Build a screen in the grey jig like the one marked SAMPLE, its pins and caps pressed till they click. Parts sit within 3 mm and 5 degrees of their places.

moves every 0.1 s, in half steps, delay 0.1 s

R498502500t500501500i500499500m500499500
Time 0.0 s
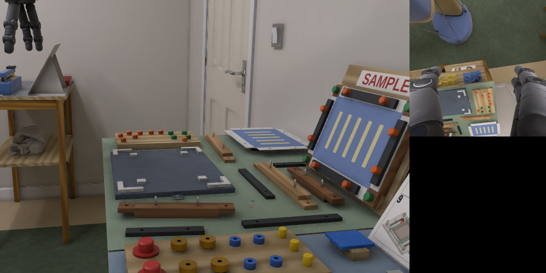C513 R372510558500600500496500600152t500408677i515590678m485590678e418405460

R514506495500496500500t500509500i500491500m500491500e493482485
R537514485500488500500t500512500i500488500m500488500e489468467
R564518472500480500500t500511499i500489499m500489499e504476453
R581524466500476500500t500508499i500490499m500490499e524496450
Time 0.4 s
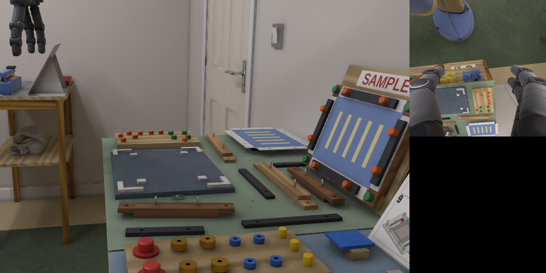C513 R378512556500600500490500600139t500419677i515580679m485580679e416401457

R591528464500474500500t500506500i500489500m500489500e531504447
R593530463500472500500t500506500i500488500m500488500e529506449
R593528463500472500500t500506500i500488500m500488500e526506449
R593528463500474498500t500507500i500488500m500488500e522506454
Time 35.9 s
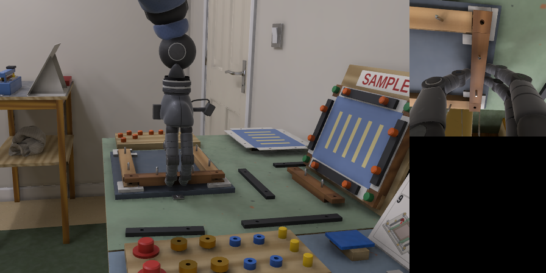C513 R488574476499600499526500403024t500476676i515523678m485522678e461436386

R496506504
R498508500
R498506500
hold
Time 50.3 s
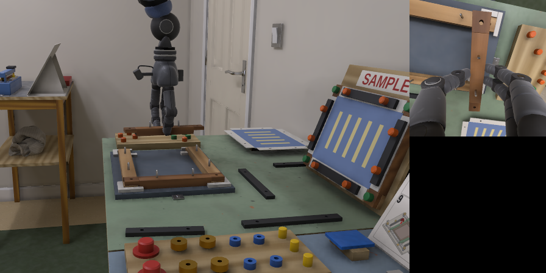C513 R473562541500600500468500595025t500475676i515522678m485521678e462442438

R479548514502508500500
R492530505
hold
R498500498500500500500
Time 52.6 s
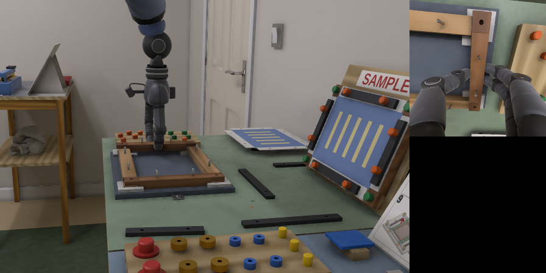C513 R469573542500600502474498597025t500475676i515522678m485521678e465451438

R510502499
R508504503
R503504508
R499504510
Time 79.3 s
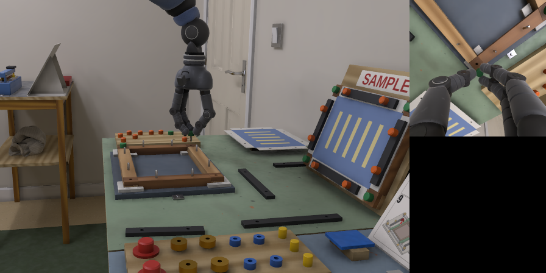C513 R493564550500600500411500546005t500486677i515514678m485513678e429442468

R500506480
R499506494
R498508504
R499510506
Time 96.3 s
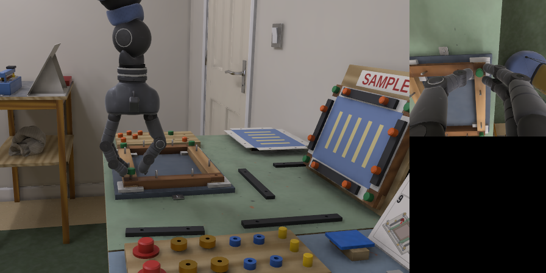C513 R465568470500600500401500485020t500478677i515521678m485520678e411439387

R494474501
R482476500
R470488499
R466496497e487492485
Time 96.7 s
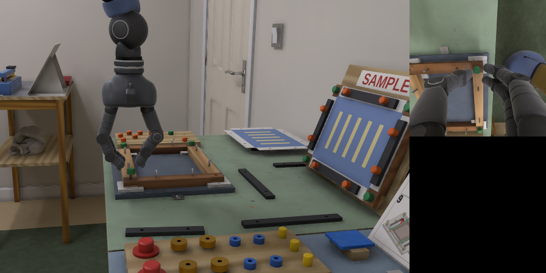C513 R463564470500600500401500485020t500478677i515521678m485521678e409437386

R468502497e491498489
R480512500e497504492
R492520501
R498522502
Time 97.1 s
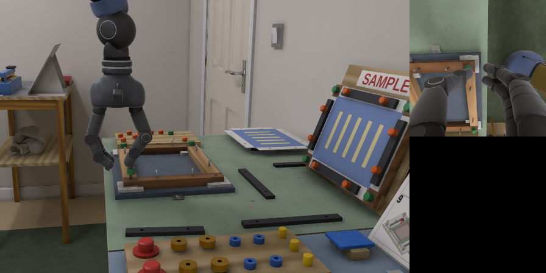C513 R458565469500600500401500485020t500478677i515521678m485521678e408436384

R500524502
R502524502
R502526502t500497501
R502522502
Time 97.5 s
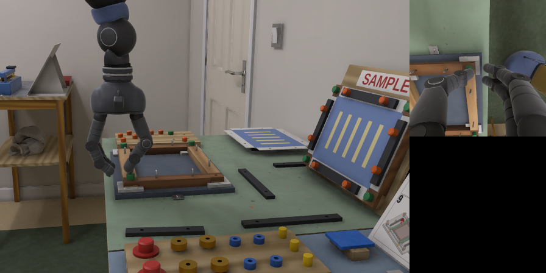C513 R459568469501600500401501485017t500481675i515521678m485521678e409438384

R500522502t500494503
hold
Rt500491504
Rt500490505
Rt500488505
R496516502t500487506
R497494506500502504500t500486506
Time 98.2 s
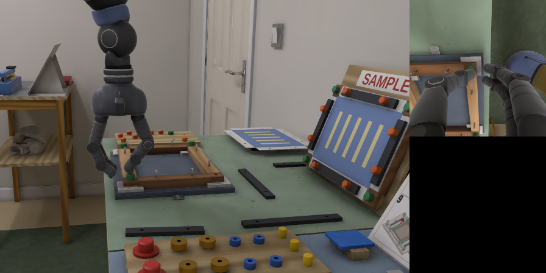C513 R459569470502600500401502485015t500483674i515521678m485521678e409439384

R499472516500506504500t500486506
R506462542500518502500t500490503e509478533
R508462570498530500500t500504499e523478554
R510480583498536500500t500508497e534494565
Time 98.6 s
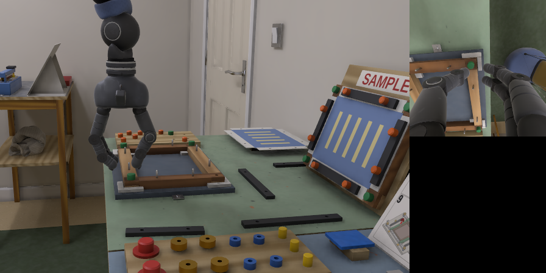C513 R460564473500600501400500491029t500470680i515521678m485521678e409437387

R512498585500538500500e538508565
R512504585500538500500t500504498e536510563
R511504581500536500500e534512565
R510504583500536500500e532514563
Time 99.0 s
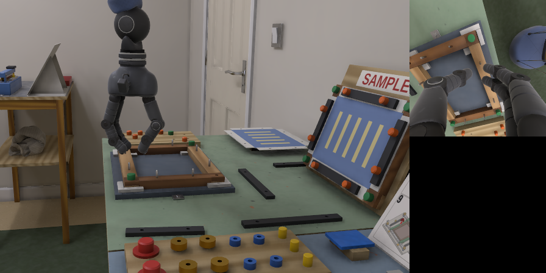C513 R463561491500600500402500519021t500477677i515521678m485521678e417436401

R512504583502536500500e530514566
R510504583502536500500e530520566
R510504585500538498500e528520568
R512504585500538498500e526520570
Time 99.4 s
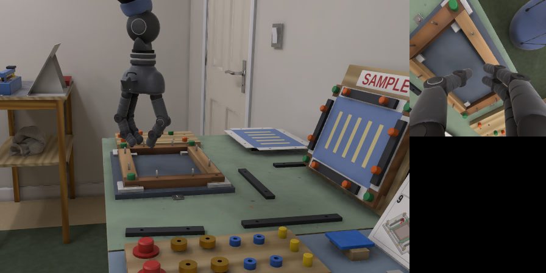C513 R465562509499600500411499545020t500478677i515521678m485521678e424439416

R512504583500536498500e522518570
R512504583500536500500e520518570
R510506585500536500500e521522572
R512506585500536498500e519524573
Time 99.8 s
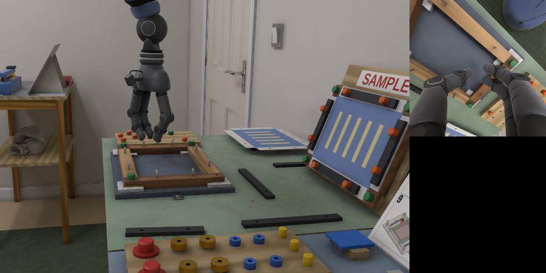C513 R468563526499600500426500568020t500478677i515521678m485521678e429443432

R512504583500536498500e509504577
R509504581500538498500e502490584
R510502583502538498500e502498584
R510504585502536500500e505516578
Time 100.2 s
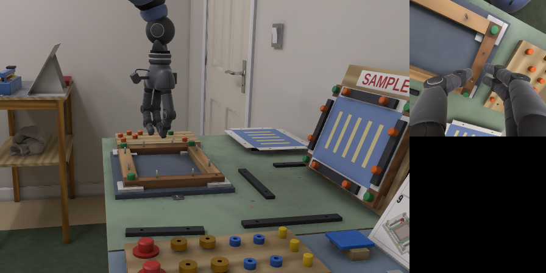C513 R471564544500600499448500585020t500478677i515521678m485521678e431444449

R514504583500536500500
R512506583500536498500e501520580
R510506583500536498500e490498587
R509504581500536498500e488502587
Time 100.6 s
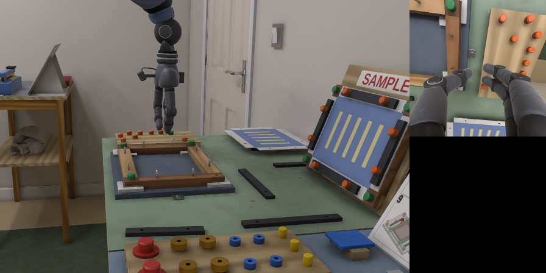C513 R474564562499600500473500596020t500478677i515521678m485521678e431448467

R512502583502536498500e492520583
R511506581502536498500e493532579
R511508577500534498500e489532581
R508512562500528498500
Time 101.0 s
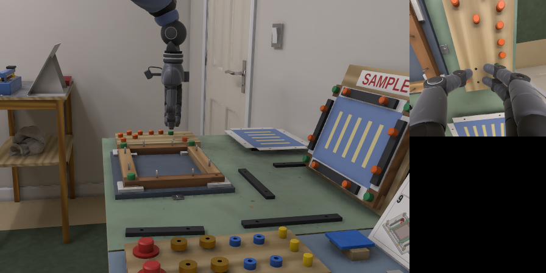C513 R477565580499600500500500600020t500478677i515521678m485521678e429451486

R504514546500520498500
R502510522502510498500
hold
hold
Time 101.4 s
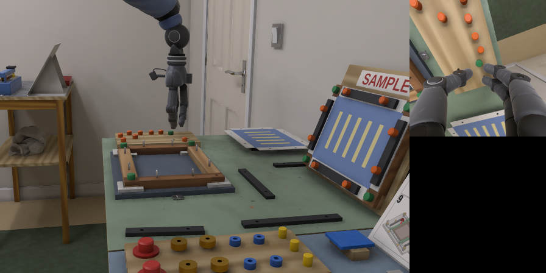C513 R478567590500600500516500599020t500478677i515521678m485521678e427456497

R498500500500500500500
hold
hold
hold
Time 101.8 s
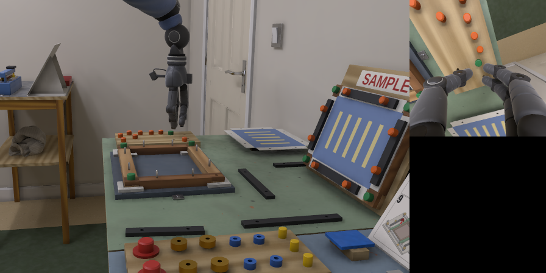C513 R478567590500600500516500599020t500478677i515521678m485521678e427456497

hold
R498500498
R498500496
hold
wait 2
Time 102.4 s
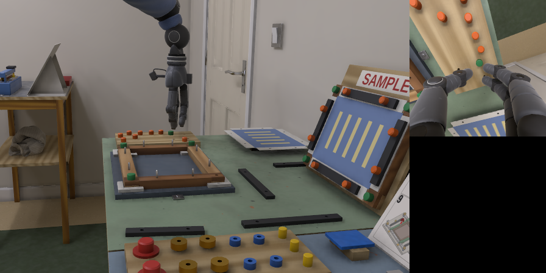C513 R478567589500600500516500599020t500478677i515521678m485521678e427456496

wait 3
R482508502
R468514503
R474514502
R490512501
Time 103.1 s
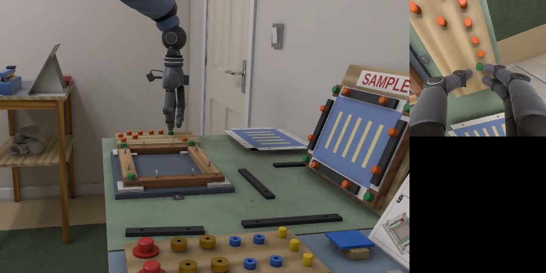C513 R475569590500600500516500599020t500478677i515521678m485521678e428457495

R498512500
R498516500
R498516500
R498514500
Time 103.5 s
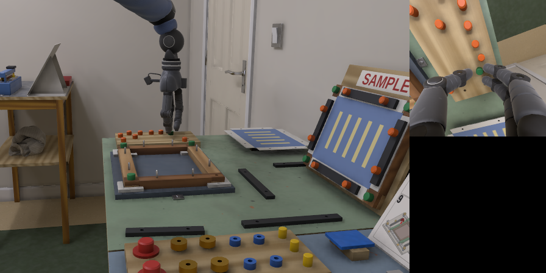C513 R474571590500600500516500599020t500478677i515521678m485521678e428458494

R498512500
R498508500
R498504500
hold
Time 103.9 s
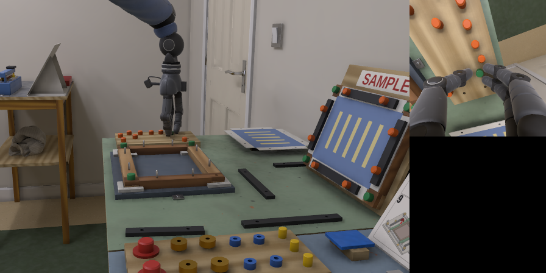C513 R474574590500600500516500599020t500478676i515521678m485520678e429460495

hold
Rt500504500i500495500m500495500
hold
Rt500505500i500495500
Rt500505500i500495500m500495500
R498504502i500495500m500495500
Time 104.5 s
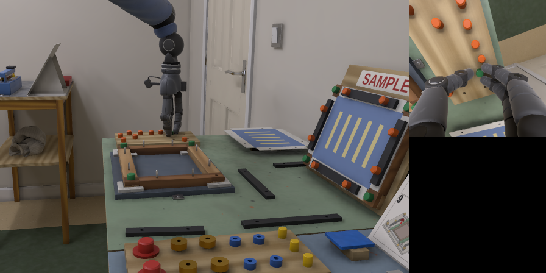C513 R474574590500600500516500599013t500481676i515516678m485516678e429460495

Rt500505500i500495500m500495500
Rt500505500i500495500m500498500
Rt500502499i500499499m500499499
Rt500502499i500498499m500498499
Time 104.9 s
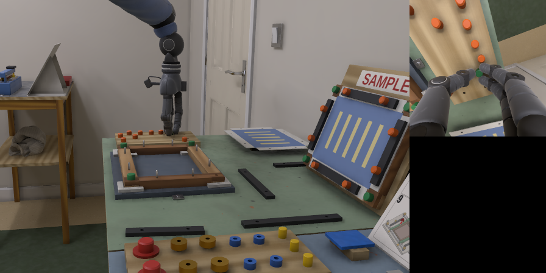C513 R474573590500600500516500599006t500484677i515512679m485513679e429460495

hold
Rt500504499i500497499m500496499
hold
hold
R498488500
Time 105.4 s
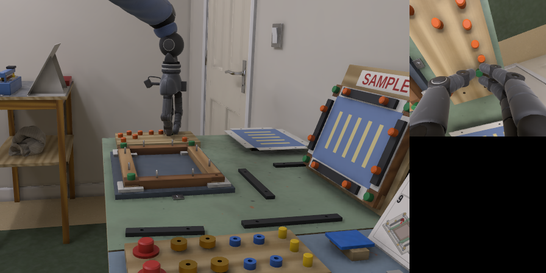C513 R474573590500600500516500599005t500484677i515512678m485512678e429460495

R498472498
R503460490500504500500e495470490
R506460475500510500500e493454485
R517470446500518500500e500458456
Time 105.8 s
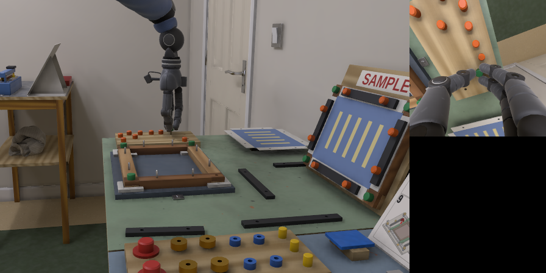C513 R474569589500600500517500599005t500485677i515512678m485512678e428456494

R527484417500526500500e511478427
R533488399500532500500e516488412
R533490397500534500500e514492414
R533490399500534500500e505476423
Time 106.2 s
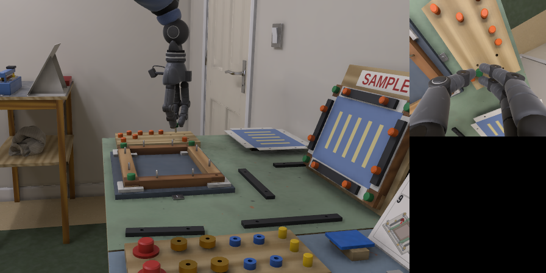C513 R480564573500600500534500594005t500485677i515512678m485512678e430449480

R531490401500532502500e501476428
R531486401500532500500e503486425
R533490399498534500500e503498423
R533490399498534500500e501500428
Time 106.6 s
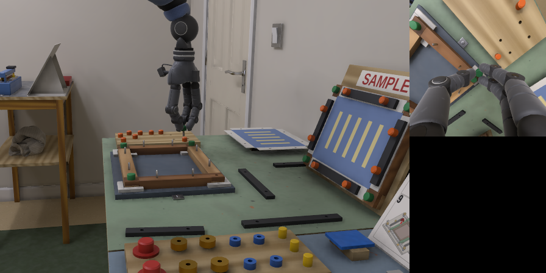C513 R487561552500600501556499583005t500485677i515512678m485512678e431445462

R533490401500532500500e499500428
R533488401500532500500
R531488401498534500500
R533490401498534500500e491488445
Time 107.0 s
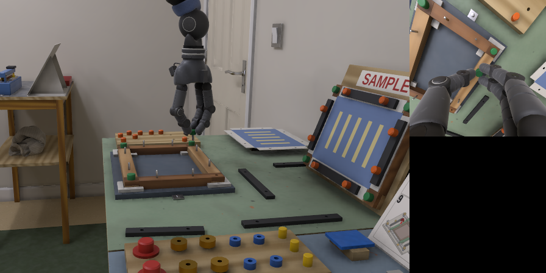C513 R495559530500600501575499566005t500485677i515512678m485512678e431445445

R533490401498532500500e485476451
R531488403498532500500e487486451
R531488403500534500500e489498445
R533490401500534500500e491506445
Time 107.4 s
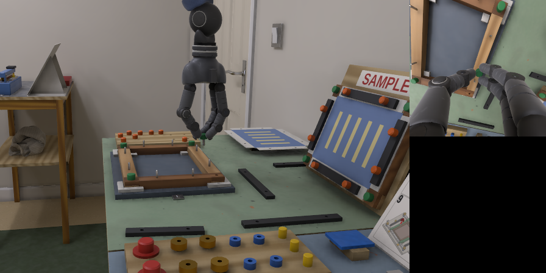C513 R502556508500600500589500546005t500485677i515512678m485512678e428442432

R533492403498532500500e491508451
R528512411498530500500e496518458
R525532421498526500500e499528462
R515546448498516500500e504534478
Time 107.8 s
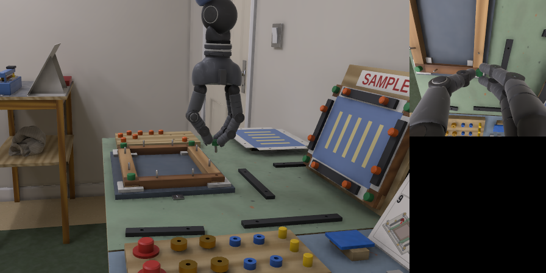C513 R509556487500600500597500523005t500485677i515512678m485512678e426444420

R506546481500506498500e507530491
R500530498500502498500
hold
hold
